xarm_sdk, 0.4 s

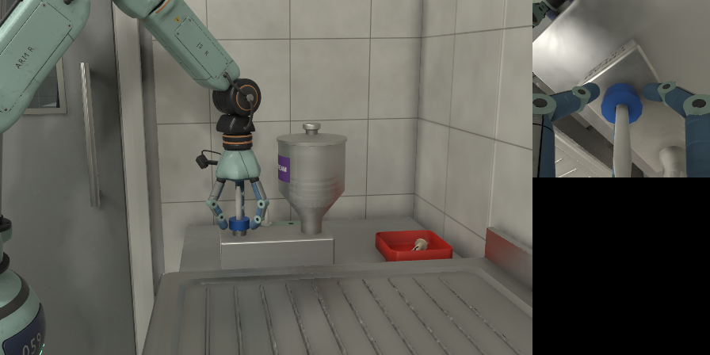R 397 259 91, 0 0 -100, 87 50 0, 52, tips 0 -34 147, 29 17 146, -29 17 147. Base. Camera 459 -824 412, 0 98 -21, 100 0 -1
arm.set_servo_cartesian([396.7, 259.0, 90.5, -179.9, -0.3, 120.1])
arm.set_gripper_position(313)
arm.move_thumb(0.0, -34.4, 146.6)
arm.move_index(29.5, 17.4, 146.5)
arm.move_middle(-29.4, 16.6, 146.5)
base.move(0.0, 0.0, 0.0)

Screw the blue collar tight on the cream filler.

arm.set_servo_cartesian([396.6, 259.8, 90.5, -179.6, -0.1, 171.5])
arm.set_gripper_position(317)
arm.move_thumb(0.0, -34.2, 146.5)
arm.move_index(29.7, 17.5, 146.5)
arm.move_middle(-30.2, 16.6, 146.0)
base.move(0.0, -0.1, 0.0)
